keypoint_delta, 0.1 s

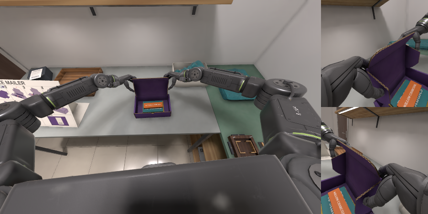R 36 482 474, -52 84 -12, -49 -18 85, 52, tips 12 5 104, 18 70 106, 3 70 105, -10 70 103, -23 72 92. L -153 482 454, 54 84 -2, -31 18 -93, 47, tips 10 -10 105, 17 -69 105, 3 -69 105, -10 -70 102, -24 -72 92. Base. Head -6 57. Camera 661, 0 84 54, 100 0 0

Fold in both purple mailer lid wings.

R498501502499494493496496481t504504501i500500500m500500500r500500500l500500500 L501501502500496486511496491t504503500i500500500m500500500r500500500l500500500 B500500500
